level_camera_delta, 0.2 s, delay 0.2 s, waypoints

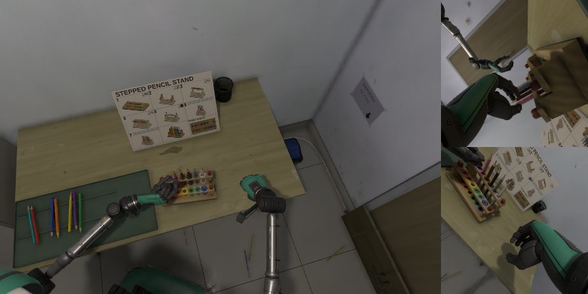R 115 1038 316, 10 99 7, -50 -1 87, 24, tips 15 27 124, 21 66 125, 4 66 126, -13 67 122, -28 69 110. L -186 1045 367, 47 3 88, -88 3 47, 13, tips 15 -33 125, 24 -61 126, 6 -61 126, -10 -40 64, -21 -39 59. Base. Camera 1937, 1 90 44, 100 -1 0

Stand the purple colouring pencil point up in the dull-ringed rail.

R499500500500499500501t500500500i500500500r500499500l500500500 L463473474494518529489t500495499i500505499m500506499r500500502l500500499 B500500500
